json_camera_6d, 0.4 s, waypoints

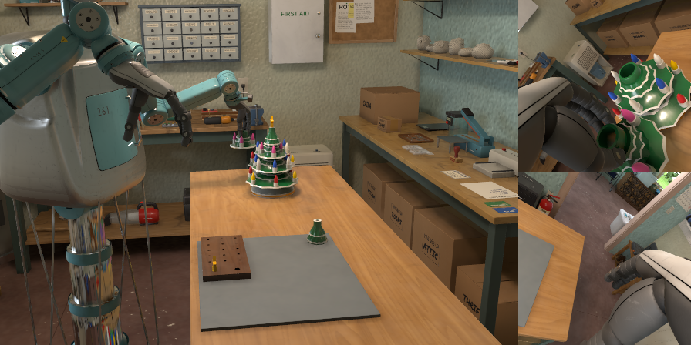R -185 -65 991, 2 96 27, 96 6 -27, 96, tips 15 -12 123, 21 106 124, 4 106 125. L -60 -155 2073, 1 96 27, -32 26 -91, 28, tips 15 -25 124, 24 -67 125, 7 -69 125. Base. Camera 619, -2 -96 -28
{"right": {"position": [-0.185, -0.065, 0.991], "rotation": [0.278, -0.268, 0.923, 0.961, 0.061, -0.271], "gripper": 0.096, "thumb": [0.015, -0.012, 0.123], "index": [0.021, 0.106, 0.124], "middle": [0.004, 0.106, 0.125]}, "left": {"position": [-0.060, -0.155, 2.073], "rotation": [0.946, 0.075, -0.314, -0.323, 0.258, -0.911], "gripper": 0.028, "thumb": [0.015, -0.025, 0.124], "index": [0.024, -0.067, 0.125], "middle": [0.007, -0.069, 0.125]}, "base": [0.000, 0.000, 0.000]}

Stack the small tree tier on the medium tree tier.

{"right": {"position": [-0.185, -0.065, 0.990], "rotation": [0.278, -0.268, 0.922, 0.960, 0.062, -0.272], "gripper": 0.096, "thumb": [0.015, -0.012, 0.123], "index": [0.021, 0.106, 0.124], "middle": [0.004, 0.106, 0.125]}, "left": {"position": [0.013, -0.193, 2.127], "rotation": [0.980, 0.038, -0.196, -0.199, 0.275, -0.941], "gripper": 0.013, "thumb": [0.018, -0.048, 0.117], "index": [0.022, -0.056, 0.121], "middle": [0.006, -0.059, 0.122]}, "base": [0.000, 0.000, 0.000]}
